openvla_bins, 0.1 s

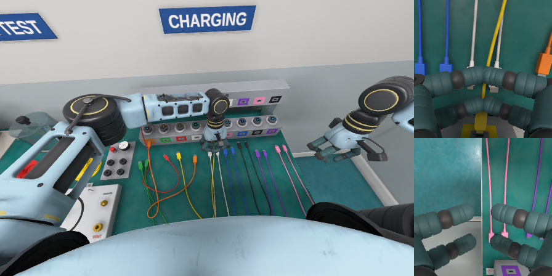R 380 65 447, 2 69 72, -99 9 -5, 14, tips 19 -15 109, 19 15 109, -19 15 109, -19 -15 109. L 31 51 579, 2 74 67, -98 13 -12, 0, tips 19 4 108, 19 -5 108, -19 -5 109, -19 5 109. Base. Head -6 57. Camera 1331, 0 -54 -84

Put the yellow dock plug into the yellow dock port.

128 128 128 128 128 128 32 128 128 128 128 128 128 128 128 128 128 128 128 128 126 129 128 128 128 0 128 128 128 128 128 128 128 128 128 128 128 128 128 128 128 128 128
